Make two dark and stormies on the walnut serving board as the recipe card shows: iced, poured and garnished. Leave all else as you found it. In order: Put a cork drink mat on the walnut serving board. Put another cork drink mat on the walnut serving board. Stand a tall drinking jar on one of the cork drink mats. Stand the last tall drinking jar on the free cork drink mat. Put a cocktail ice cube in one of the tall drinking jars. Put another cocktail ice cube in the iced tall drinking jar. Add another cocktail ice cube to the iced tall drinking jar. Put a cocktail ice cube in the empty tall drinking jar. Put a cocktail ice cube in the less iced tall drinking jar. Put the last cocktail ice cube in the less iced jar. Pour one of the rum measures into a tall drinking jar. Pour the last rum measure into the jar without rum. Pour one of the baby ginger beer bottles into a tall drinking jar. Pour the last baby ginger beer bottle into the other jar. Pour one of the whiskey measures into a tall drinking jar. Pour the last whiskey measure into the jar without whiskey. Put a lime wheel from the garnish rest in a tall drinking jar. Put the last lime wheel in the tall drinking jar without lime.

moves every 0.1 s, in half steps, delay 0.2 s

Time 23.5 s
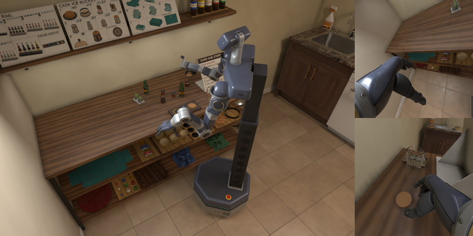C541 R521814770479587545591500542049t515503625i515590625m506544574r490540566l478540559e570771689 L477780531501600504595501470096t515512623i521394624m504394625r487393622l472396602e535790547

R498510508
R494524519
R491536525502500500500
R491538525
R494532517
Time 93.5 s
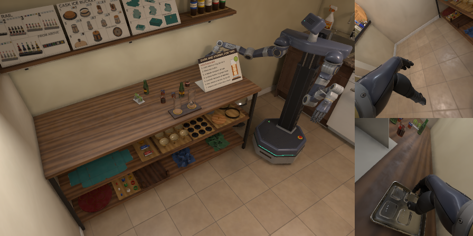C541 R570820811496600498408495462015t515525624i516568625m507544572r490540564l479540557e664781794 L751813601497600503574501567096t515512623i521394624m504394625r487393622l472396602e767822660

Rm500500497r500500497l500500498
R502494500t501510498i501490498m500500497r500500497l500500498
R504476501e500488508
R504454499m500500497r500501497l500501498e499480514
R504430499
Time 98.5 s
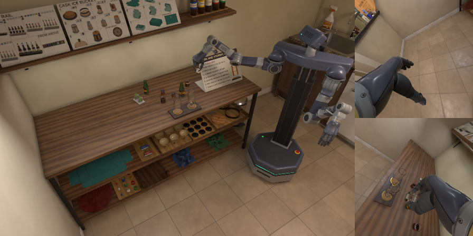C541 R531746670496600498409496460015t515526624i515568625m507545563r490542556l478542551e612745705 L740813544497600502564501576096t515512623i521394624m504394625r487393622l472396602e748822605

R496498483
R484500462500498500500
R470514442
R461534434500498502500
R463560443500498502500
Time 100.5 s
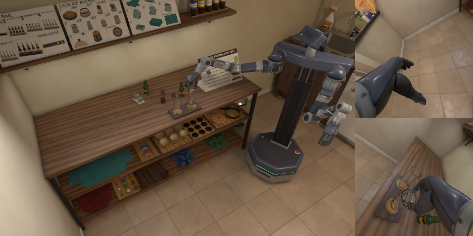C541 R519779653496600498409495458018t515524624i515570625m507545563r490542556l478542551e610760695 L740813544497600502565501576096t515512623i521394624m504394625r487393622l472396602e748822605

Rt500497500m500498507r500499506l500499504
Ri500501500m500499507r500499504l501497504
Ri500501500m500500506r500500503l501498505
Rr500500502
Rm500501503r500500502
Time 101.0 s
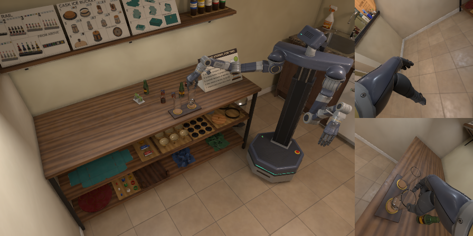C541 R519779653496600498409495458023t515520624i515573625m507543571r490540561l478539556e610760695 L740813544497600502565501576096t515512623i521394624m504394625r487393622l472396602e748822605

Rr500500502l500500502
Rr500500502
Rr500500502
Rr500500502
hold
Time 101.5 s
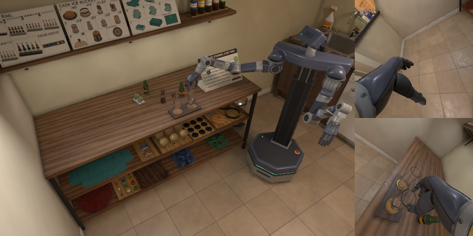C541 R519779653496600498409495458024t515520624i515574625m507544574r490540564l478539559e610760695 L740813544497600502565501576096t515512623i521394624m504394625r487393622l472396602e748822605

R504498499
hold
hold
hold
R504482501
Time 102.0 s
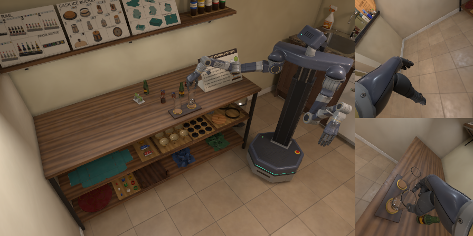C541 R520779653496600498409495458024t515520624i515574625m507544574r490540566l478539560e610761695 L740813544497600502565501576096t515512623i521394624m504394625r487393622l472396602e748822605

R504462501i500499500
R506444501t500505499i500495499m500500499r500500499l501500499
R506434501t500500501i500499500m499500500r500500501l501500500
R505422505502504502500t500504500i500496500m500500499r500500499l501500499
R502414511503510505500t500499501i500502501m500500501r500500501l500500501
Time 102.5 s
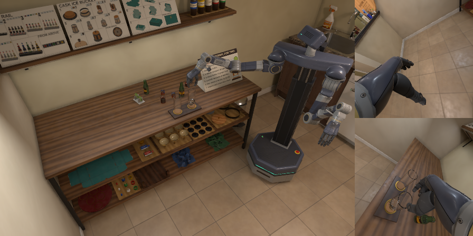C541 R520771653496600498409495458021t515522624i515572625m507544574r490540566l479539559e609756694 L740813544497600502565501576096t515512623i521394624m504394625r487393622l472396602e748822605

R499414524504516509500i500501500
R496420536506522511500
R496436548506528511500t500499500
R496454554503530513500e505482526
R498474557503528513500
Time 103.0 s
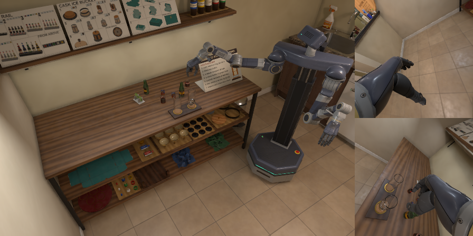C541 R518749660489599502405490471022t515521625i515573625m506544575r490540567l479539560e609743692 L740813544497600502564501576096t515512623i521394624m504394625r487393622l472396602e748822605

R498486557504526511500l500500499
R500496547504522509500
R502502535505516507500
R504502519
hold
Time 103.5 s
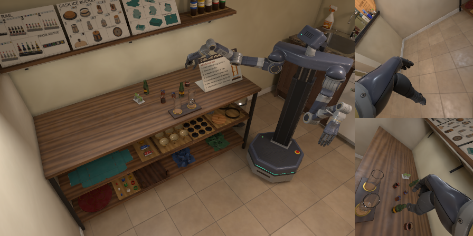C541 R517744674480598509402481494022t515521625i515573625m506544575r490540567l478539559e611742700 L740813544497600502565501576096t515512623i521394624m504394625r487393622l472396602e748822605

R504496501500500500500
hold
hold
B494498497
B483495490
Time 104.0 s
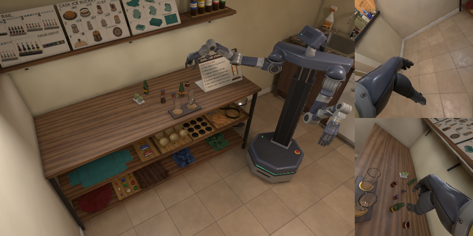C541 R517745676480597510402480496022t515521625i515573625m506544575r490540567l478539559e611743702 L740813544497600502564501576096t515512623i521394624m504394625r487393622l472396602e748822605

B471492483
B460489478
R506496511 B450487473
B444486469
B440485466
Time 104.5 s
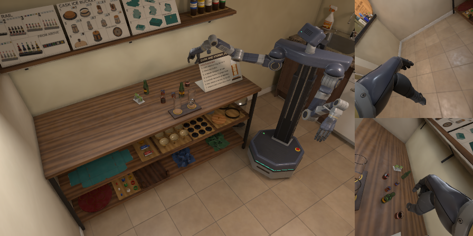C541 R523745701481597512402480501022t515521625i515573625m506544575r490540567l478539559e617743719 L739813558497600502569500573096t515512623i521394624m504394625r487393622l472396602e750822615

B439484465
B440484466
B443485468
B448487471
B456489475
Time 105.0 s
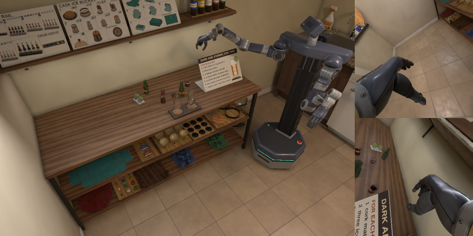C541 R544745759482597514403480514022t515521625i515573625m506544575r490540567l478539559e639743763 L740813589497600503577501563096t515512623i521394624m504394625r487393622l472396602e758822644

B467491480
B478494487
B490497494
hold
hold
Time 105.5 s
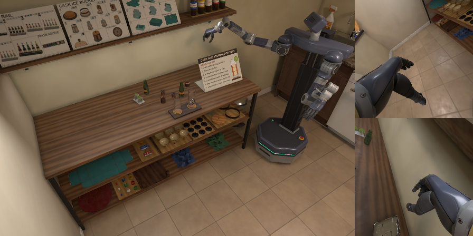C541 R560744792483597515404480521022t515521625i515573625m506544575r490540567l478539559e656743791 L742813607497600503582501557096t515512623i521394624m504394625r487393622l472396602e765822662

hold
hold
hold
hold
hold
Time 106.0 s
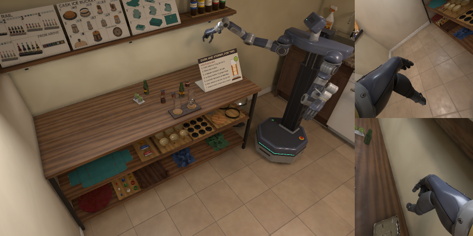C541 R559745791483597515404480521022t515521625i515573625m506544575r490540567l478539559e657743792 L741813607497600503582501557096t515512623i521394624m504394625r487393622l472396602e765822663

hold
R507504516502506502500
R513512536503512503500
R519530555505514503500
R521548564508512502500
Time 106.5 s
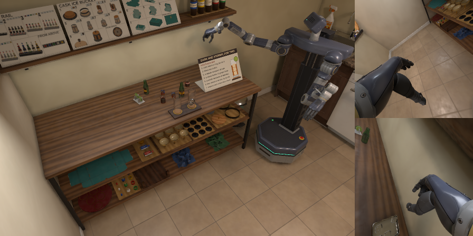C541 R560746794483597517405479524022t515521625i515573625m506544575r490540567l478539559e657744793 L741813607497600503582501557096t515512623i521394624m504394625r487393622l472396602e765822663

R521564564507504497500
R519574555505494495500
R516584547506486491500
R512590537505480489500e525544524
R508594528503476486500
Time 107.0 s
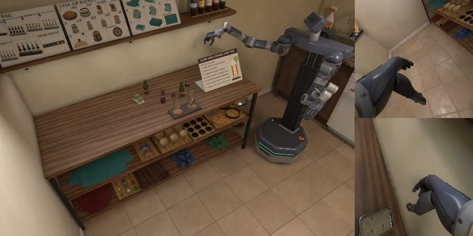C541 R564762810485596523405479525022t515521625i515573625m506544575r490540567l478539559e663756802 L741813607497600503582501557096t515512623i521394624m504394625r487393622l472396602e765822663

R508596520503474486500
R505596513505474489500
R502596511504476491500
R500596510504480491500
R498590510504486493500
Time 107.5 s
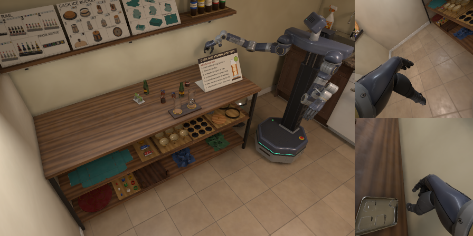C541 R566789816491597524400491502022t515521625i515573625m506544575r490540567l478539559e669768805 L741813607497600503582501557096t515512623i521394624m504394625r487393622l472396602e765822663

R498574510503492497500
R500554508e503516497
R501526504500498500500
R503504503
R502496500
